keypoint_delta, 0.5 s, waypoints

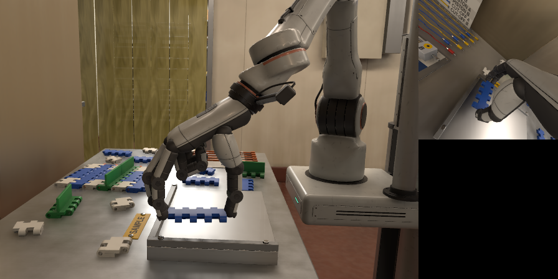R -17 241 632, -1 100 0, -100 -1 -7, 94, tips 21 8 177, 34 124 178, 9 124 178, -14 61 79, -31 59 72. Base. Camera 315, 0 19 98, 100 -2 0

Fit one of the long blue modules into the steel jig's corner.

R515509498488499493517501515t501517500i500491500m500492499r500500500l501500500
